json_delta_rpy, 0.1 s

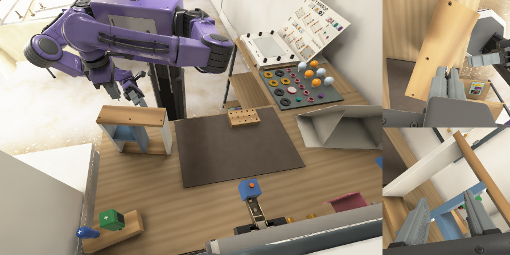R 327 53 184, 72 70 -1, 29 -29 91, 50. L 434 53 361, -4 -1 -100, -92 -40 4, 6. Base. Camera 794 414 799, -54 -15 -83, -24 97 -2

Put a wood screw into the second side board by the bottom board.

{"left": {"position": {"x": 10.9, "y": -19.0, "z": -4.9}, "rotation": {"roll": 0.6, "pitch": -0.5, "yaw": -0.2}, "grip": 0.00}}
